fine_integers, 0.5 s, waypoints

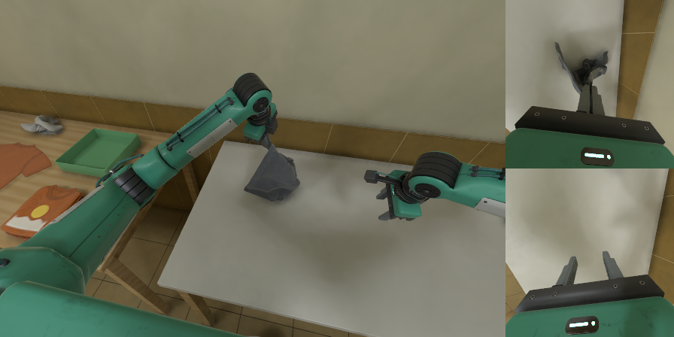R 553 -270 1022, 29 2 -96, 95 5 29, 50. L 680 85 1104, 38 -13 -92, 87 -30 40, 3. Base. Head 12 46. Camera 135 15 1543, 68 14 -72, 20 -98 0
55347,-27045,102176,20149,21147,3202,5006,68016,8535,110435,22714,16225,3388,276,0,0,0,2018,8006

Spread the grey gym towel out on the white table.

55350,-27055,102162,20150,21146,3206,5006,65180,7796,117044,21817,17656,3680,368,4,11,2,1997,8008
